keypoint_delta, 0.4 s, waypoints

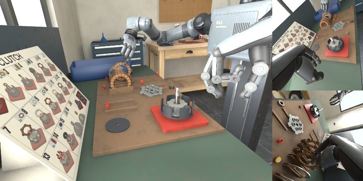R -69 160 799, -49 87 -10, 20 0 -98, 0, tips 25 40 124, 24 55 124, 6 35 76, -12 33 68. L 182 125 282, 1 100 -1, 82 -1 -57, 26, tips 16 -26 124, 25 -68 125, 6 -68 125, -13 -40 66. Base. Camera 310, -2 38 92, 100 6 0

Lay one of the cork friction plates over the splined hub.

R548438493490493502491495503t502518493i499485493m500500500r500500500 L501500500495500502503500497t500500500i500500500m500500500r500500499 B500500500
